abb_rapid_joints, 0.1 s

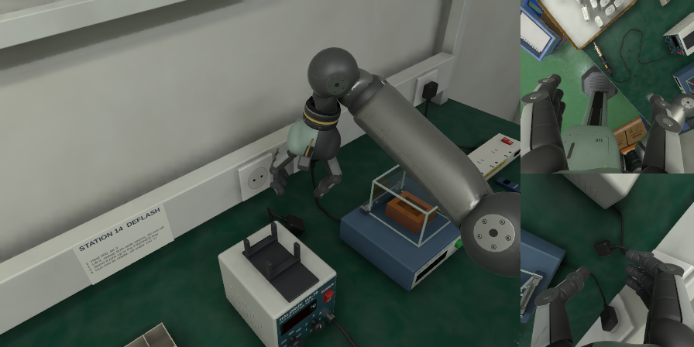R joints 61 28 53 51 -67 -116 16, 596 -647 130, 21 0 -98, 97 -10 21, 53, tips 0 -36 145, 23 35 146, 0 34 146, -23 35 146. L joints 161 -14 -136 71 -48 84 -92, 481 -69 462, 0 0 -100, 0 -100 0, 126, tips 0 76 145, 23 -74 147, 0 -74 147, -23 -74 147. Torso joints 620. Camera 558 -70 626, 15 -77 -62, -99 -14 -7
T_ROB_R: MoveAbsJ [60.8,28.4,53.0,50.7,-67.2,-116.2,16.0], vmax, fine, tool0;
T_ROB_R: g_MoveTo 53.1;
T_ROB_R: Set_thumb [0.0,-36.4,144.9];
T_ROB_R: Set_index [23.0,34.7,146.4];
T_ROB_R: Set_middle [0.0,34.4,146.5];
T_ROB_R: Set_ring [-23.0,34.7,146.4];
T_ROB_L: MoveAbsJ [160.6,-13.6,-135.6,70.6,-48.2,84.2,-92.2], vmax, fine, tool0;
T_ROB_L: g_MoveTo 126.1;
T_ROB_L: Set_thumb [0.0,75.7,144.9];
T_ROB_L: Set_index [23.0,-74.1,146.5];
T_ROB_L: Set_middle [0.0,-74.1,146.5];
T_ROB_L: Set_ring [-23.0,-74.1,146.5];
Set_torso [620.1];

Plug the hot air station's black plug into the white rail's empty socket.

T_ROB_R: MoveAbsJ [60.8,28.9,53.6,50.0,-67.9,-115.1,-6.8], vmax, fine, tool0;
T_ROB_R: g_MoveTo 54.0;
T_ROB_R: Set_thumb [0.0,-37.0,145.0];
T_ROB_R: Set_index [23.0,35.1,146.4];
T_ROB_R: Set_middle [0.0,34.8,146.5];
T_ROB_R: Set_ring [-23.0,35.0,146.5];
T_ROB_L: MoveAbsJ [160.5,-13.5,-135.4,70.8,-48.3,84.1,-92.1], vmax, fine, tool0;
Set_torso [621.0];
